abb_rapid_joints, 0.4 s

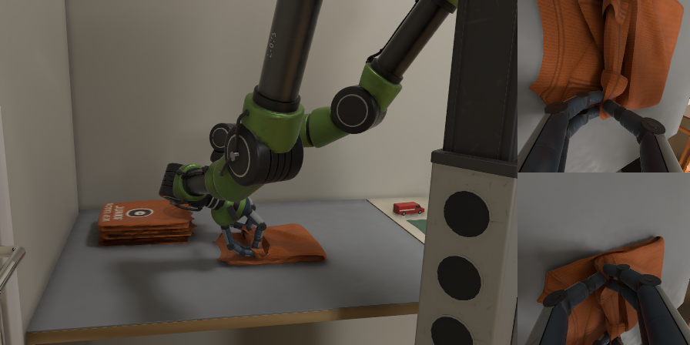R joints -18 25 55 8 -71 143, 552 -89 838, -30 -36 -88, -52 -71 47, 0, tips 0 -6 141, 12 7 145, -12 8 145. L joints -10 11 63 63 -101 64, 431 -3 838, -19 -44 -88, -48 -74 47, 0, tips 0 7 142, 12 -9 145, -12 -9 145. Torso joints 747. Base. Camera -412 794 1307, 70 -67 -24, -69 -72 2
T_ROB_R: MoveAbsJ [-18.0,25.4,54.5,8.3,-70.8,143.2], vmax, fine, tool0;
T_ROB_R: g_MoveTo 0.0;
T_ROB_R: Set_thumb [0.0,-5.7,141.5];
T_ROB_R: Set_index [11.5,7.2,144.8];
T_ROB_R: Set_middle [-11.5,8.2,145.4];
T_ROB_L: MoveAbsJ [-10.0,11.3,63.3,63.3,-101.2,63.6], vmax, fine, tool0;
T_ROB_L: g_MoveTo 0.0;
T_ROB_L: Set_thumb [0.0,7.0,142.0];
T_ROB_L: Set_index [11.5,-8.7,144.8];
T_ROB_L: Set_middle [-11.5,-9.3,144.7];
Set_torso [747.3];
Set_base [0.0,0.0,0.0];

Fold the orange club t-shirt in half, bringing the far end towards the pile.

T_ROB_R: MoveAbsJ [-18.5,26.9,52.1,8.3,-69.8,143.6], vmax, fine, tool0;
T_ROB_R: Set_thumb [0.0,-6.2,142.0];
T_ROB_R: Set_index [11.5,6.2,143.9];
T_ROB_R: Set_middle [-11.5,6.7,144.4];
T_ROB_L: MoveAbsJ [-9.1,11.9,62.6,62.9,-101.9,63.1], vmax, fine, tool0;
T_ROB_L: Set_thumb [0.0,6.5,142.0];
T_ROB_L: Set_index [11.5,-7.2,144.3];
T_ROB_L: Set_middle [-11.5,-6.8,144.2];
